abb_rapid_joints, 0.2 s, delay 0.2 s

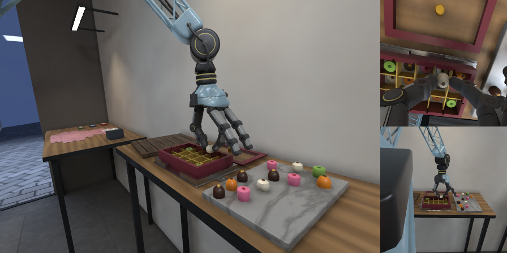R joints 13 40 -21 105 19 38 45, 635 -321 75, 0 -3 -100, 3 -100 3, 18, tips 0 -22 176, 30 109 169, 0 19 178, -30 109 169. Torso joints 569. Camera 221 -690 232, 66 73 -18, 73 -68 -6
MoveAbsJ [12.8,40.1,-20.7,104.7,18.9,37.8,44.5], vmax, fine, tool0;
g_MoveTo 18.5;
Set_thumb [0.0,-22.4,175.9];
Set_index [30.3,108.6,169.0];
Set_middle [0.0,19.3,178.3];
Set_ring [-30.3,109.0,168.6];
Set_torso [568.9];

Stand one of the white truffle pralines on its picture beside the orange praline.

MoveAbsJ [13.3,41.2,-20.2,104.7,19.3,36.7,44.1], vmax, fine, tool0;
g_MoveTo 3.6;
Set_thumb [0.0,-17.8,174.3];
Set_index [30.3,108.3,169.5];
Set_middle [0.0,13.4,176.9];
Set_ring [-30.3,108.6,168.8];
